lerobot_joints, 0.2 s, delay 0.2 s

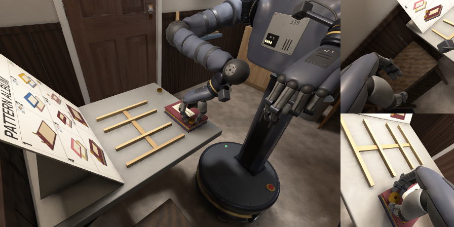R joints 76 8 -95 101 51 -115 139, 469 -11 43, 0 0 -100, 65 -76 0, 18, tips 15 29 124, 24 63 125, 6 62 125, -10 43 56, -22 42 50. L joints 82 66 -62 134 68 -91 63, 450 236 235, 0 0 -100, -100 0 0, 34, tips 15 -23 125, 24 -71 126, 6 -71 126, -10 -40 66, -21 -39 60. Torso joints 688. Base. Camera 800 366 451, -42 -67 -61, -86 51 4
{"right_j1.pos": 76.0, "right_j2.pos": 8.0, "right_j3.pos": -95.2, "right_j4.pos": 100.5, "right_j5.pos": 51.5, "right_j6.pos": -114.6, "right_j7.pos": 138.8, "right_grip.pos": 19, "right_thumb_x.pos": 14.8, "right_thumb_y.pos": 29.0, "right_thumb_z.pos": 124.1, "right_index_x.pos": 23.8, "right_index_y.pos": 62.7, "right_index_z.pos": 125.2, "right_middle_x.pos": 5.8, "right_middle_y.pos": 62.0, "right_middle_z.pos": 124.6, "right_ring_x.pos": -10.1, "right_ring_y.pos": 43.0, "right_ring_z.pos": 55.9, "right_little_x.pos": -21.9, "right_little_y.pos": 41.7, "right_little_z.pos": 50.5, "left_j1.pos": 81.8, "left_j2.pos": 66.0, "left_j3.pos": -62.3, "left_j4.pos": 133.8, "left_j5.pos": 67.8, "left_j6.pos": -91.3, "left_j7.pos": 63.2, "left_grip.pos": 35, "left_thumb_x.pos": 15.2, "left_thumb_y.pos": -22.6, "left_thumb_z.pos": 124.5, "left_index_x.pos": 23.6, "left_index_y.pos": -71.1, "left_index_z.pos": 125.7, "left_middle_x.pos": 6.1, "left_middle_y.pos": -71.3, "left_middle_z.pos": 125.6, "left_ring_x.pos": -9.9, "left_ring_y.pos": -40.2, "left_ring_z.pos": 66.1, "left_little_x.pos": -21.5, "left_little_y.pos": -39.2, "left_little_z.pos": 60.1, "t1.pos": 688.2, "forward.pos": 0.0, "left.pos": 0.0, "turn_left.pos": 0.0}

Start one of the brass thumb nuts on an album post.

{"right_j1.pos": 80.3, "right_j2.pos": 8.2, "right_j3.pos": -97.4, "right_j4.pos": 101.9, "right_j5.pos": 55.8, "right_j6.pos": -113.0, "right_j7.pos": 140.5, "right_grip.pos": 29, "right_thumb_x.pos": 14.6, "right_thumb_y.pos": 23.4, "right_thumb_z.pos": 124.3, "right_index_x.pos": 24.0, "right_index_y.pos": 68.7, "right_index_z.pos": 125.3, "right_middle_x.pos": 5.8, "right_middle_y.pos": 68.4, "right_middle_z.pos": 124.7, "right_ring_x.pos": -10.2, "right_ring_y.pos": 43.2, "right_ring_z.pos": 55.8, "right_little_x.pos": -21.5, "right_little_y.pos": 41.8, "right_little_z.pos": 50.5, "left_j1.pos": 81.9, "left_j2.pos": 66.0, "left_j3.pos": -62.2, "left_j4.pos": 133.8, "left_j5.pos": 67.9, "left_j6.pos": -91.4, "left_j7.pos": 63.2, "left_grip.pos": 35, "left_thumb_x.pos": 15.3, "left_thumb_y.pos": -22.2, "left_thumb_z.pos": 125.0, "left_index_x.pos": 23.8, "left_index_y.pos": -70.8, "left_index_z.pos": 125.9, "left_middle_x.pos": 6.0, "left_middle_y.pos": -71.5, "left_middle_z.pos": 125.6, "left_ring_x.pos": -9.9, "left_ring_y.pos": -40.4, "left_ring_z.pos": 66.5, "left_little_x.pos": -21.2, "left_little_y.pos": -39.2, "left_little_z.pos": 60.2, "t1.pos": 687.5, "forward.pos": 0.0, "left.pos": 0.0, "turn_left.pos": 0.0}
